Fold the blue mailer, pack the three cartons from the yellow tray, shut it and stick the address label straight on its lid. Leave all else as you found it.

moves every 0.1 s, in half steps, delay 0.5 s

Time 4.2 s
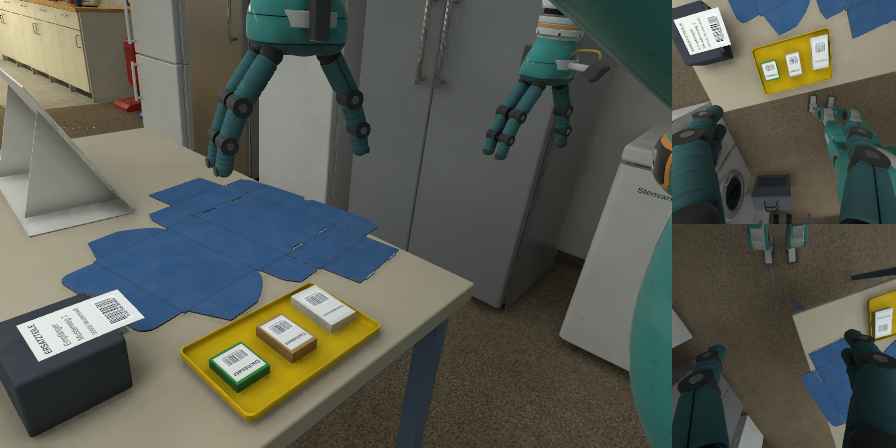C526 R581542425500600501413500450126t500425646i512574647m488574647e650489455 L498532362501600500586499551126t500575645i512426647m488426647e511478289

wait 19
R498510501499500498500e495522508 L498510501499500498500e490520503
R498532501496500498500e484564524 L499530503496500498500e457598514
R498552501e476596538 L500550507496500498500e436666529
R498556504499500498500e474604539 L496556509497500499500e446674535
R498544501e476590531 L498546501500500500500e467640527
R502534496e478574522 L502536496e483596515
R504528495504500502500e481562519 L504530495501500502500e494560506
R502522499e479556515 L502524496501500502500e498542501
R500510500503500501500e478548511 L502514499503500501500e497534502
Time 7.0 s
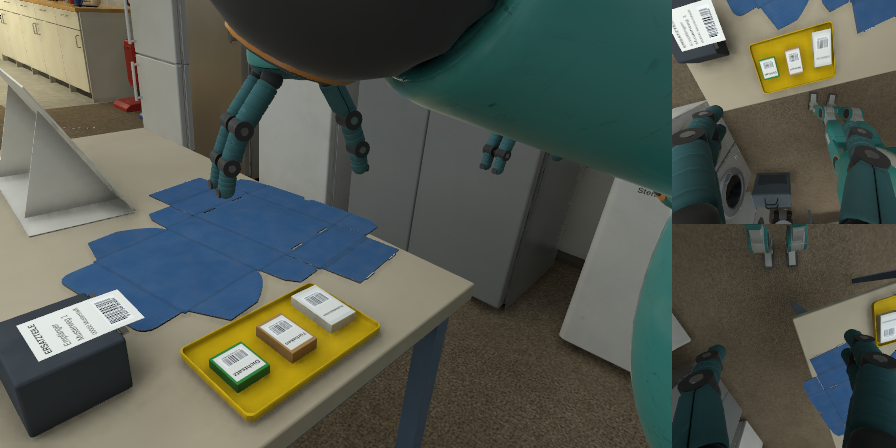C526 R581552425501600498413500450126t500425646i512574647m488574647e645507461 L498540363502600498586499550126t500575645i512426647m488426647e501506293

R499498498503500501500e486524504 L502500499503500501500e498516501
R499494498 L502494499
hold
hold
hold
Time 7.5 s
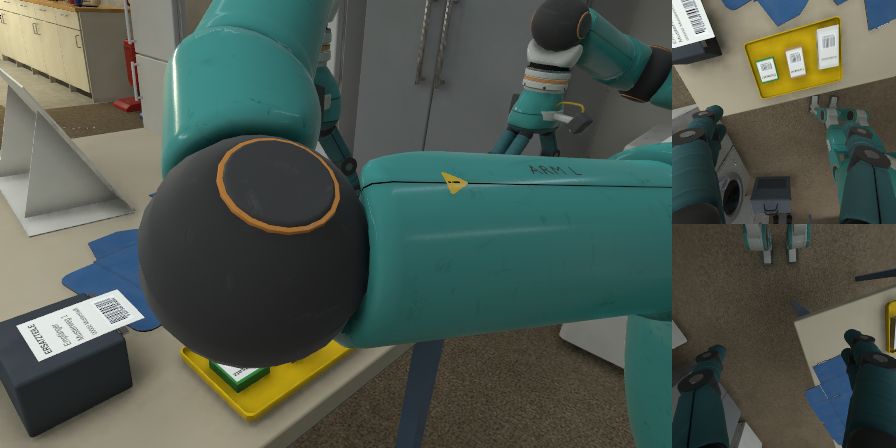C526 R581561425500600500413500450126t500425646i512574647m488574647e640525466 L498550362501600499586499551126t500575645i512426647m488426647e498525296

R465500507498512515500e508476502 Lt500493500i500507500m500507500
R429498514498524532500e512468504 Lt500488500i500512500m500512500
R415492521499528540500e505486501 Lt500489500i500511500m500511500
R411488523497528542500 Lt500491500i500511500m500511500
R409478527498526543500 L498500501t500493500i500511500m500511500
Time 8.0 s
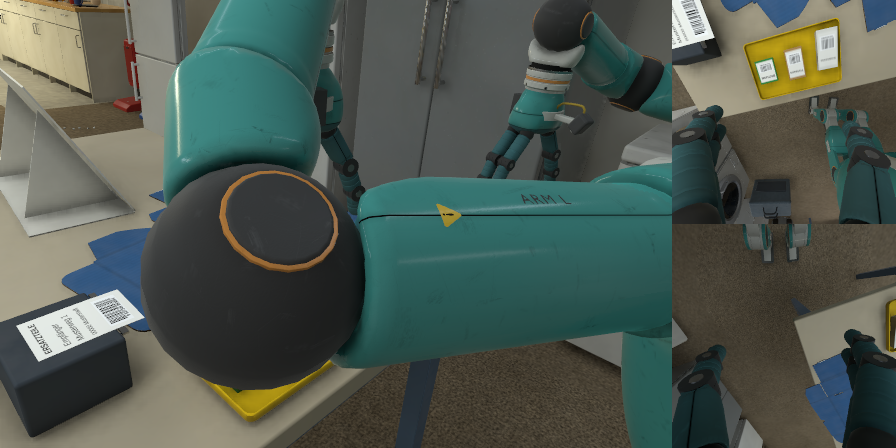C526 R581560425500600501413500450126t500425646i512574647m488574647e639525466 L499549362501600500586499550126t500575645i512426647m488426647e498525296

R409474531499526545500 Lt500494500i500511500m500511500
R412464536498524548500 Lt500494500i500511500m500511500
R413456538497522549500 Lt500494499i500511497m500511497
R417448541498520550500 Lt500493500i500511493m500511493
R420442541500518551500 Lt500492499i500511488m500511488
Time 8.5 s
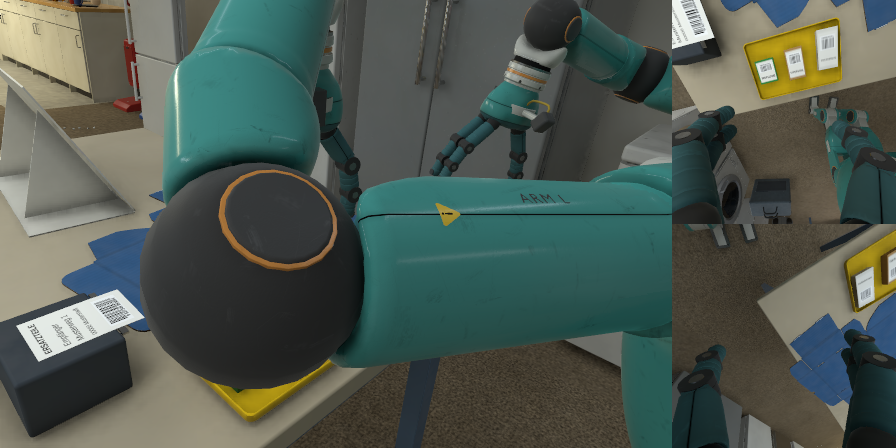C526 R560557430470595502409472470126t500425646i512574647m488574647e640522466 L498549362501600500586499550103t500561646i512441647m488441647e498524296

R424434541500516551500 Lt500491497i500505493m500505493
R431428541501512553500e496516498 Lt500491494i500503495m500503495
R441424538503508552500 Lt500491491i500501498m500501498
R448420534505504551500
R455420527507500550500 Lt500496494
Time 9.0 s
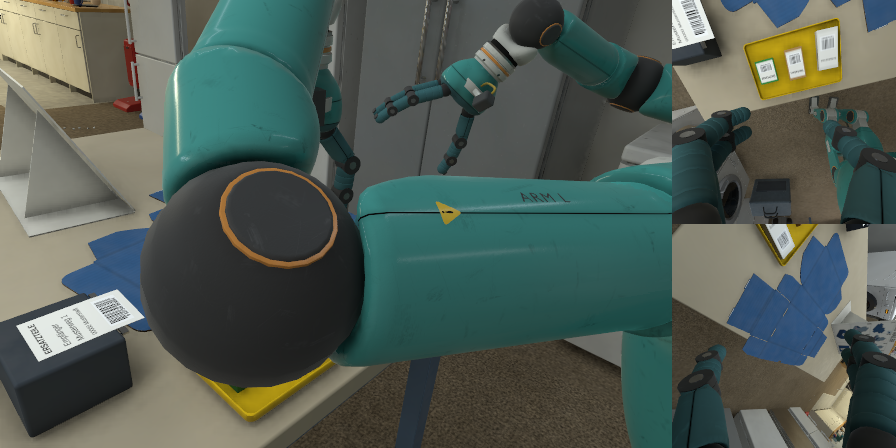C526 R536545441433573511426434489126t500425646i512574647m488574647e639527466 L498549362501600500586499550074t500551646i512460642m488460642e498524296

R464420522507498547500 Lt500498500i500502499m500502499
R472420515509494546500 Lt500496502i500505499m500505499
R477424509512490544500 Lt500500499i500499500m500499500
R486430499515486540500 Li500498500m500498500
R490436492517482536500
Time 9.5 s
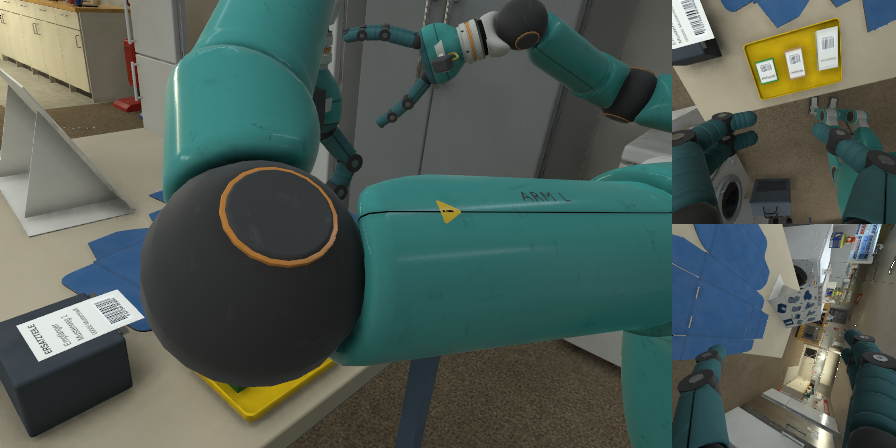C526 R518523451408533519465407491126t500425646i512574647m488574647e637533465 L498549362501600500586499550055t500537636i512465635m488465635e498524296

R495446484519480531500
R498458478518478526500
R502470473522476522500
R504482467524474516500
R505496466525474511500
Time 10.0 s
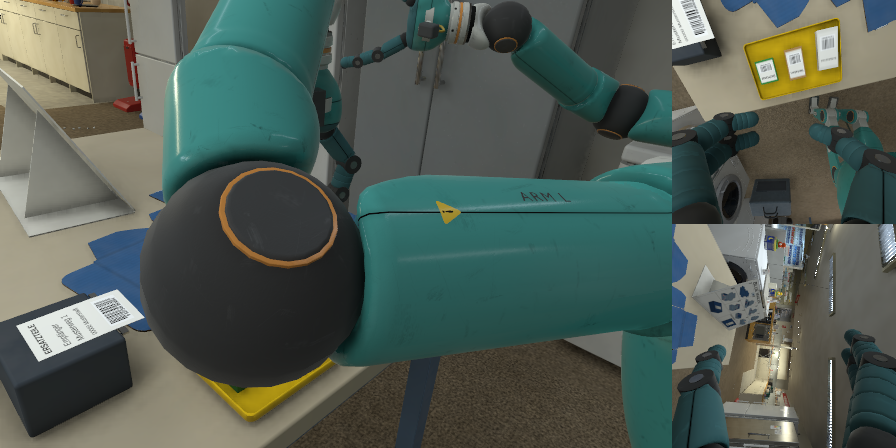C526 R511501453401492511505402479126t500425646i512574647m488574647e635538463 L498549362501600500586499550053t500536634i512466634m488466634e498524296

R507512465528474504500
R508528467528474497500
R508540470528474492500e513430502
R508554474529474487500e507436496
R509564480530476480500
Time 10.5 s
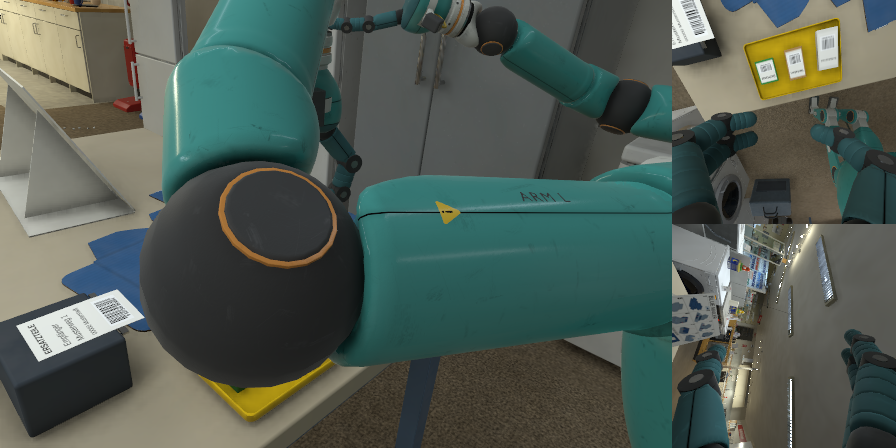C526 R511491445405473485531412464126t500425646i512574647m488574647e638531465 L498549362501600500586499550054t500536634i512465634m488465634e498524296

R511574491529480475500
R513584499529484471500
R515592510529488466500
R519594519528490465500
R524596528528494462500
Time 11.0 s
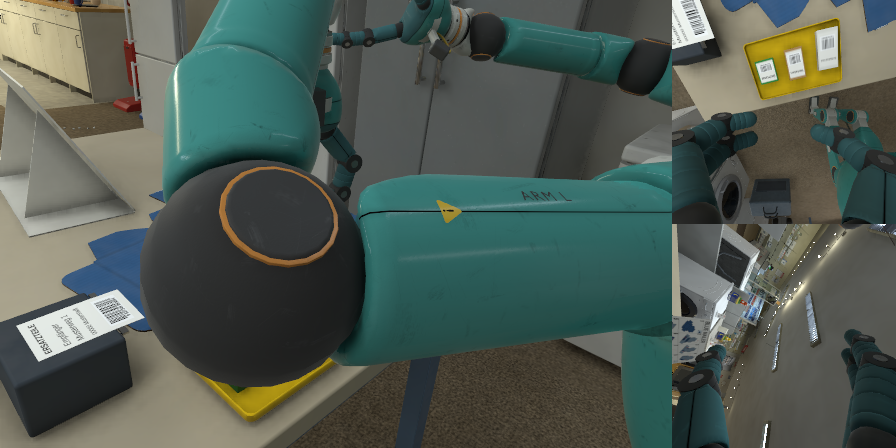C526 R514502436411486456537422449126t500425646i512574647m488574647e641513465 L498549362501600500586499550054t500536634i512465634m488465634e498524295

R527596537529498459500
R532594546527500456500
R537592554524504455500
R542588561524508455500
R547582567524512455500e471472468
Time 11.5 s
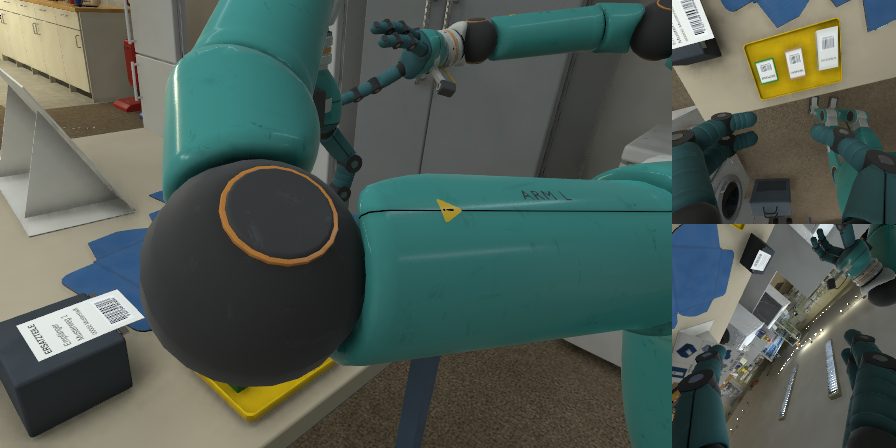C526 R518527438419526447522429433126t500425646i512574647m488574647e639500461 L498549362501600500586499550054t500536634i512465634m488465634e498524295

R554572570524514455500e474478472
R558566573524516455500e482492483
R560556573524520458500e492504498
R565552573522522459500e498510504
R567542572520522460500e498512504
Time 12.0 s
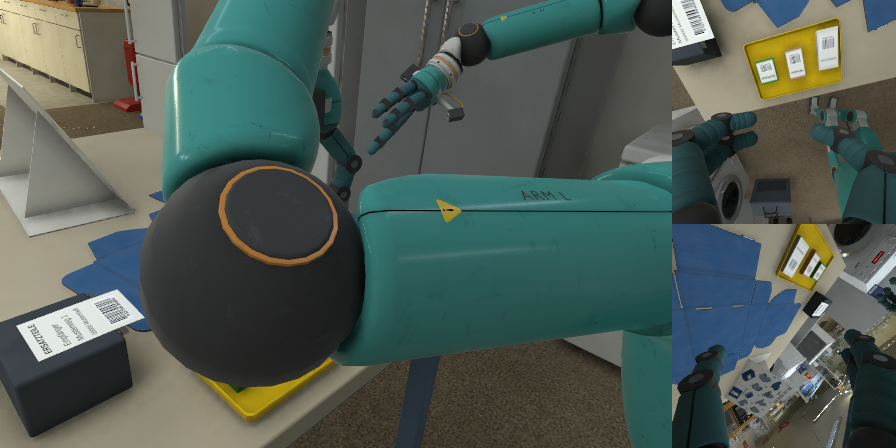C526 R529554453437567461492445417126t500425646i512574647m488574647e633491454 L498549362501600500586499550054t500536634i512465634m488465634e498524296

R567532569520524460500e496514505
R569526564520526463500e497514507
R564520555520524467500e500510504
R538510533514514480500e499506503
R512498512
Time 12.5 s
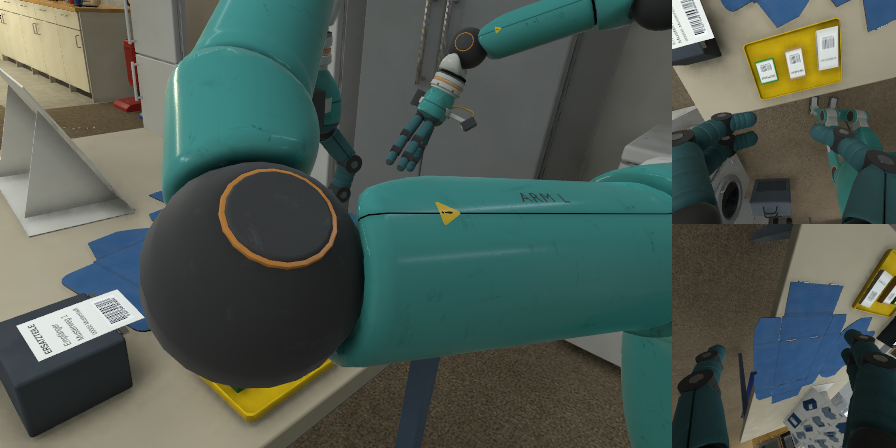C526 R546571474465593487459472413126t500425646i512574647m488574647e631492453 L498549362501600500586499550054t500536634i512465634m488465634e498524296

R500502500499500498500
hold
hold
R500500500
hold
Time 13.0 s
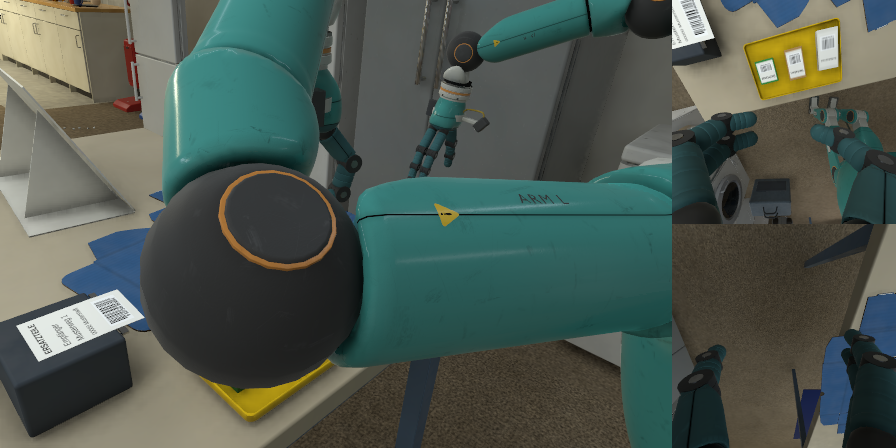C526 R561576488490599505439498420126t500425646i512574647m488574647e631494454 L498549362501600500586499550054t500536634i512465634m488465634e498525296

hold
L501502502500496500500
L500506504502492499500
L500512507503488498500e496518505
L499518510502482496500e494524506
L500520516504478495500e493520509
Re501502502 L502524522505472492500e494528513
